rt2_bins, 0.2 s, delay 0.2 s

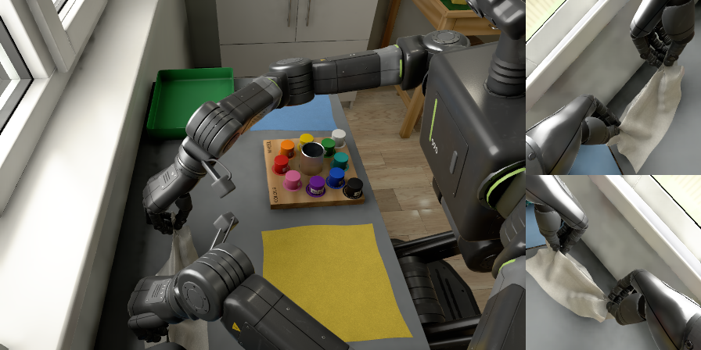R 636 98 102, -1 0 -100, 93 36 -1, 0, tips 16 43 122, 20 58 125, 4 56 125, -13 53 122, -27 54 109. L 624 263 86, 0 0 -100, -97 22 0, 0, tips 14 -45 124, 22 -54 127, 1 -51 126, -13 -47 122, -28 -49 109. Base. Camera 476 502 687, -1 -67 -74, -100 1 0

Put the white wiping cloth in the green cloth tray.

0 128 128 128 128 128 128 255 128 128 128 128 128 128 128 128 128 128 128 128 128 128 128 128 128 128 128 128 128 255 128 128 128 128 128 128 128 128 128 128 128 128 128 128 128 128 128 128
